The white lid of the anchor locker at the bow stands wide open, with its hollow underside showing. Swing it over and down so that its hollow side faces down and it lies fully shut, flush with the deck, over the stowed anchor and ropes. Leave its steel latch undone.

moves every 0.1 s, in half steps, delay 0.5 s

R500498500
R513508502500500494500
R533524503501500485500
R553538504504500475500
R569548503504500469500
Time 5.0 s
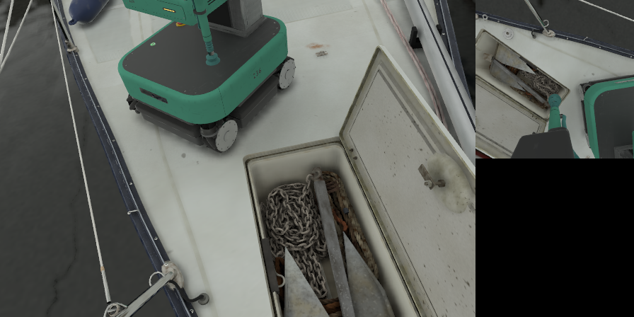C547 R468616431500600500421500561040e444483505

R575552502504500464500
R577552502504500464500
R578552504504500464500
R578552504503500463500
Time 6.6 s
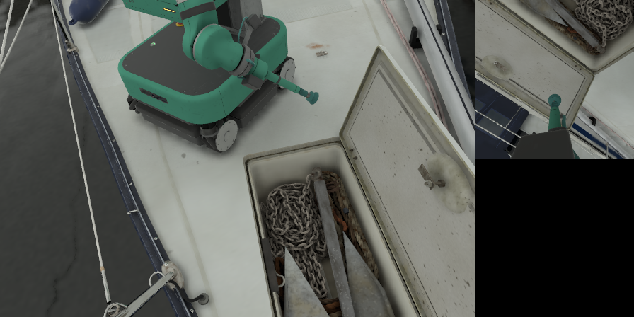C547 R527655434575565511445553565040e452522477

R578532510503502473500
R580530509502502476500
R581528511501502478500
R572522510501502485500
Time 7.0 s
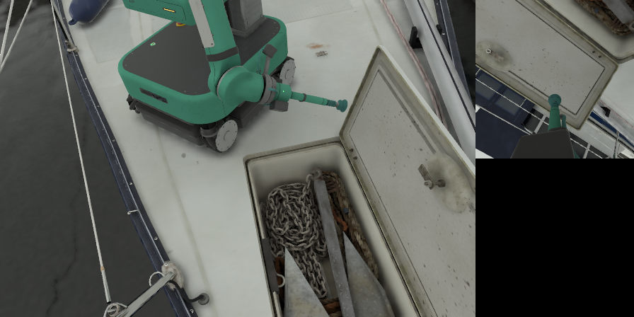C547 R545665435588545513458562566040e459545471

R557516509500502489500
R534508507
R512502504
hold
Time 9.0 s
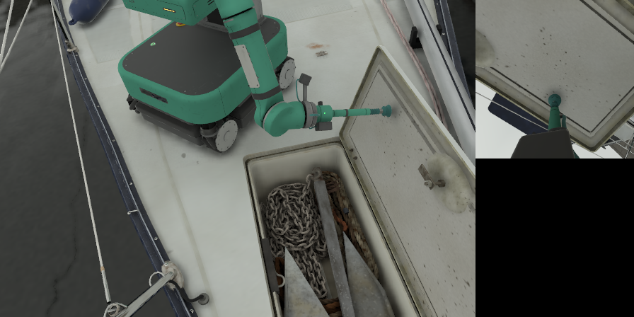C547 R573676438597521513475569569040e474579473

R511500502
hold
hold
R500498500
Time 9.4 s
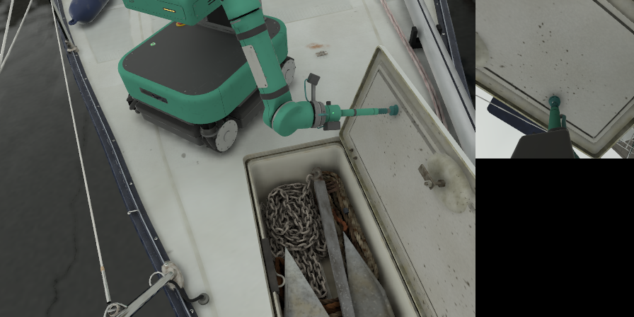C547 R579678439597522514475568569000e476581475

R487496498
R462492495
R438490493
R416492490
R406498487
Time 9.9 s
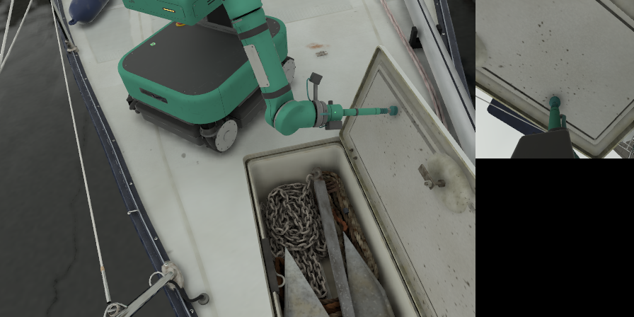C547 R580678439597522513475568569000e477581475

R413504489
R431504491
R462502495
R489498498
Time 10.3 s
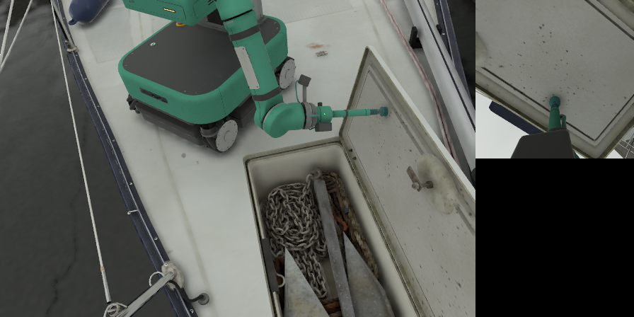C547 R568676438597520513476569568000e471579472

hold
R500496500
R496496499498500507530
R478500497497500514500
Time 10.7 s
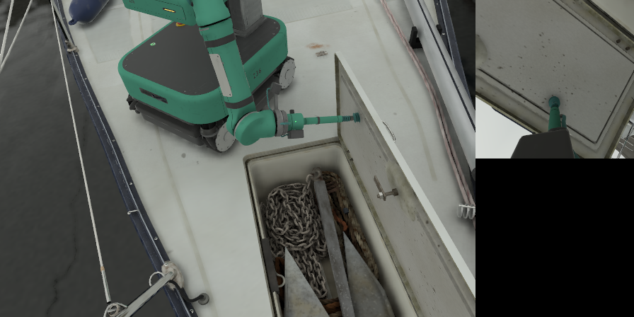C547 R554678436597519513477569569000e462579469

R455504493495502521500
R431510491496500529500
R416516490496500536500
R411524490494500536500
R413530489496498536500
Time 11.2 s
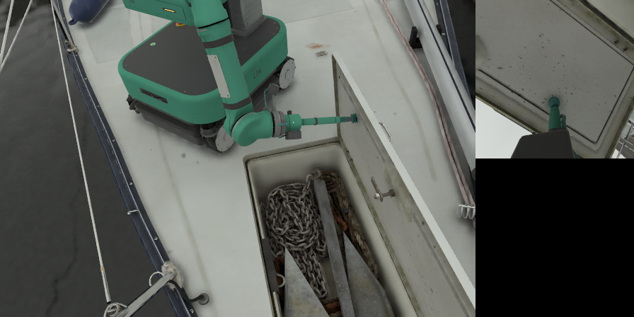C547 R553678436597521513476568569000e461576469

R417536490497498537500
R421540488494500536500
R424548489496500536500
R428554490495500534500
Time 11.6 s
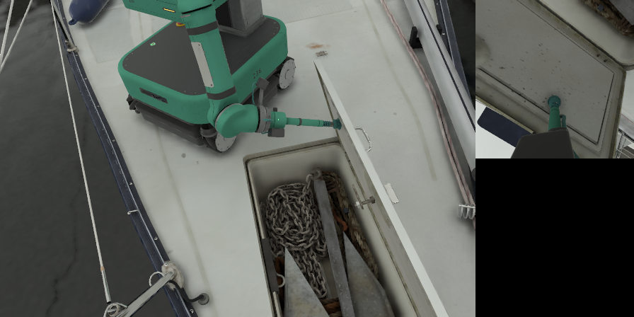C547 R537681434590541511462564567040e454562467

R431558491496500531500
R435562492497500527500
R438566493496500525500
R437568491495500527500
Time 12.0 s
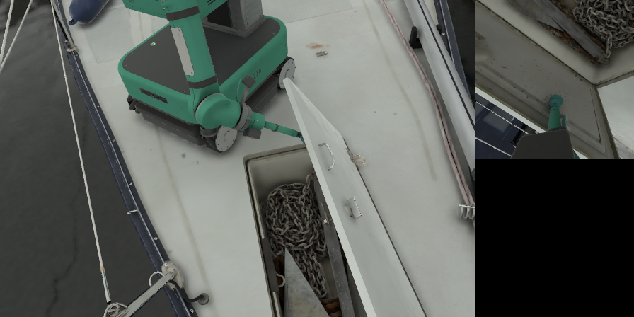C547 R518690431576564510446554564040e449555466

R440570492496502529500
R443570491494502530500
R448572491494500530500
R452574492494500530500
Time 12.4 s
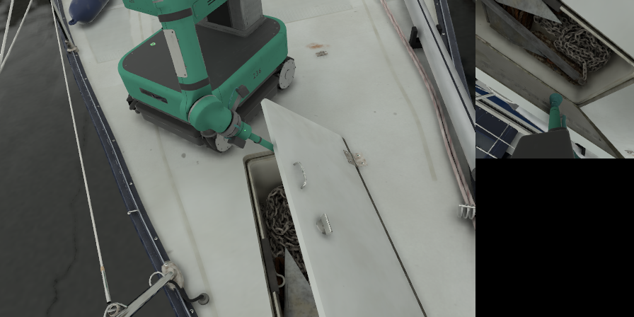C547 R502705429561578509436543563040e446559464

R459570494495500527500
R466562493494500525500
R475546494495500521500
R482530496495502517500
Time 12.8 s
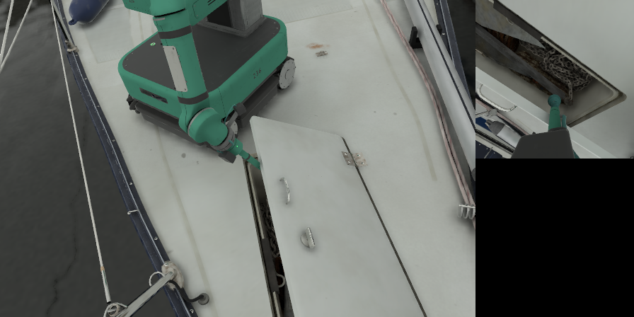C547 R490720428548587507430534563040e446565463

R488518496
R492510496
R492500496
R492494496
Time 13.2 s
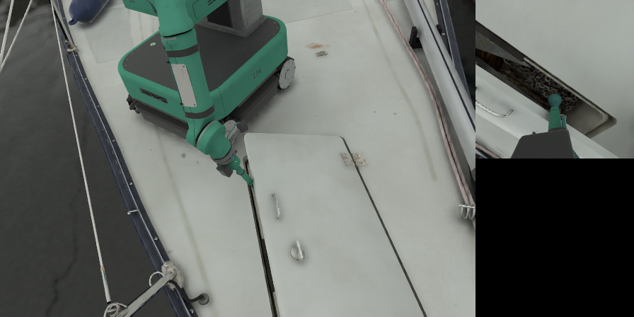C547 R479738426531595505424522561040e448578461

R492492496
R490494497
R486490497
R483488495
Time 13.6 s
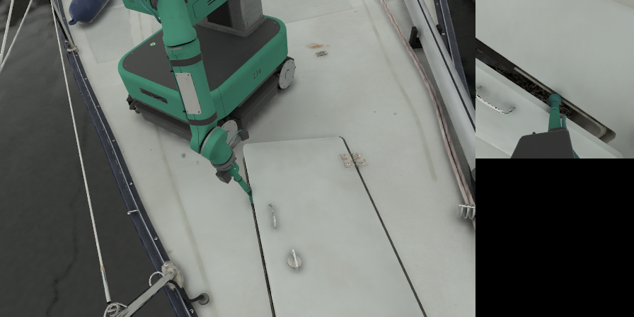C547 R475743426527596504424519562040e447581461

R483488494
R481488494
R475486494
R474492499
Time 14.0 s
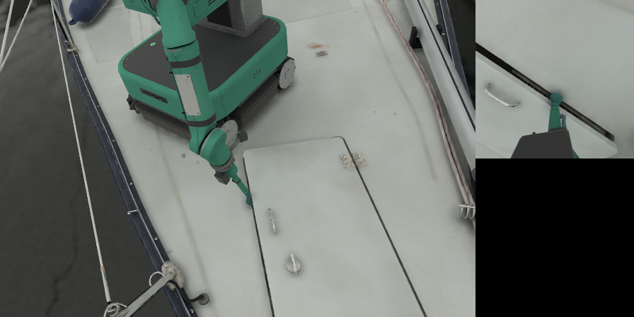C547 R473744426526597504424518562040e446582461

R484498502
R494498500
hold
hold
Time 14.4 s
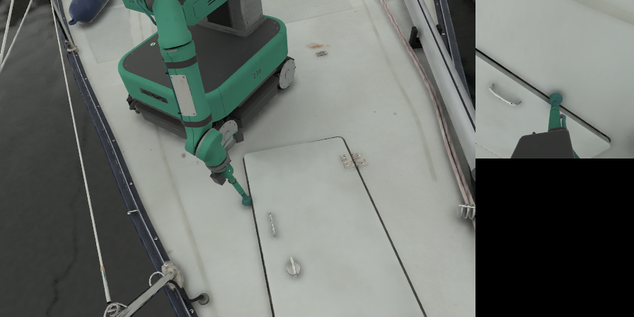C547 R470743425525597503424518562040e444581461

R497472499
R494442500
R489414498
R487400500
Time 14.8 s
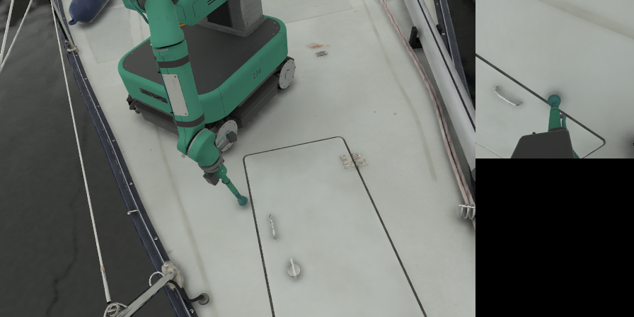C547 R466743424526597503424518562040e442580460

R487394498
R487400500
R489418500
R491438499
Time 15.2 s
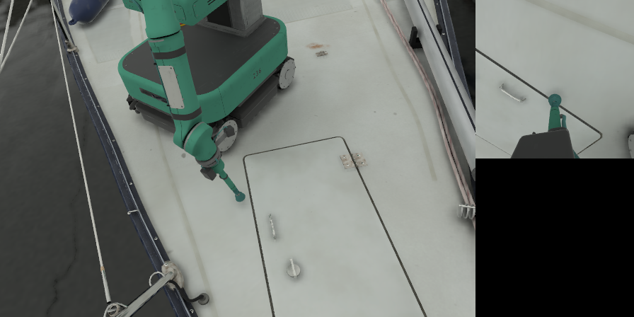C547 R465732424526597503424519562040e441569460

R496466499
hold
R501498502
hold
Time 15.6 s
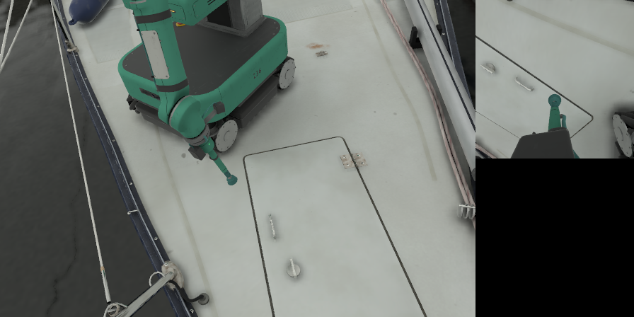C547 R463713424526597502424519562040e439553461

hold
hold
hold
hold
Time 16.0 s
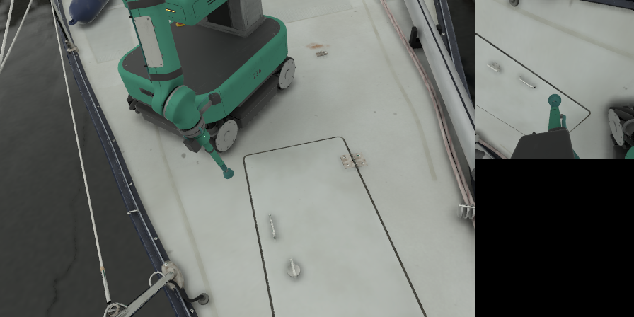C547 R462707424526597503424518562040e438545462

hold
hold
hold
hold
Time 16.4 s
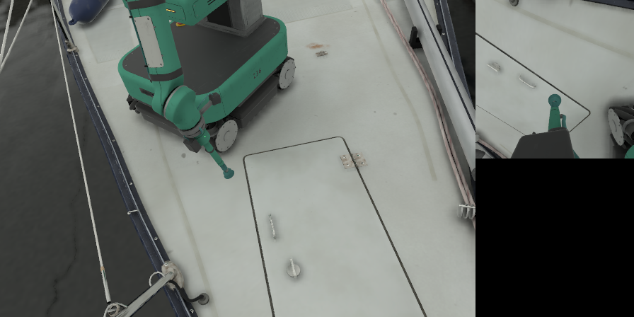C547 R462707424526597503424518562040e438545462

hold
hold
hold
hold
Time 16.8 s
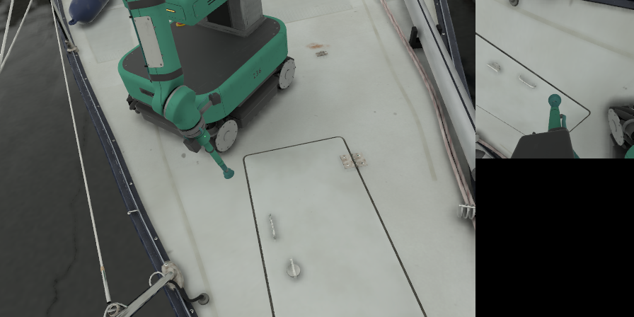C547 R462707424526597503424518562040e438545462

done
